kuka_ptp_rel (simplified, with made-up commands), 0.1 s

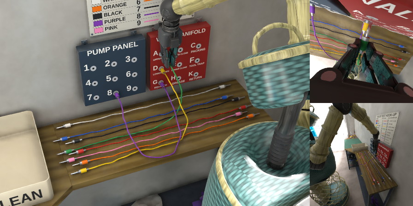R joints 148 12 19 98 -26 -54 35, 770 -161 1084, 5 -1 -100, -17 -99 0, 14. Torso joints 589. Base. Camera -369 601 2007, 65 -40 -64, -52 -86 1

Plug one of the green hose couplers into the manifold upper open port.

PTP_REL {A1 -0.43, A2 0.11, A3 0.13, A4 -0.62, A5 0.07, A6 -0.57, A7 -0.47}
GRIP(0.0)
